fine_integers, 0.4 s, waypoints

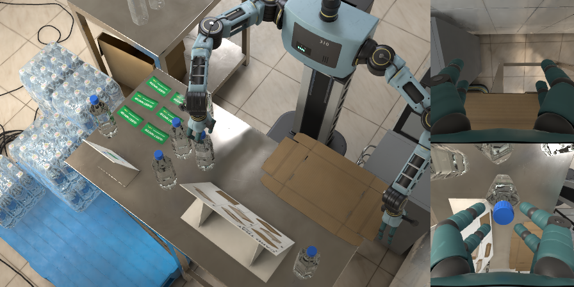R 602 -180 273, 0 0 -100, -100 2 0, 48, tips 19 -31 131, 19 32 132, -19 27 131, -19 -27 131. L 409 578 15, -1 26 -97, 100 -5 -2, 110, tips 19 63 131, 19 -63 131, -19 -63 131, -19 63 131. Base. Camera 1236 439 1840, -35 -31 -88, -59 81 -5
60159,-17978,27291,22017,-22378,-70,4776,1856,-3146,13109,1857,3250,13164,-1857,2684,13094,-1857,-2666,13131,40914,57798,1476,-21271,-20281,-2576,10961,1857,6302,13123,1857,-6279,13140,-1857,-6292,13100,-1857,6333,13113,0,0,0

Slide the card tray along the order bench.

58244,-16043,33019,22018,-22378,-88,4071,1878,-2805,13091,1857,2717,13058,-1857,2528,13031,-1857,-2567,13070,40686,55058,1627,-21294,-20275,-2623,10976,1857,6336,13115,1857,-6345,13104,-1857,-6269,13108,-1857,6258,13125,0,4,1
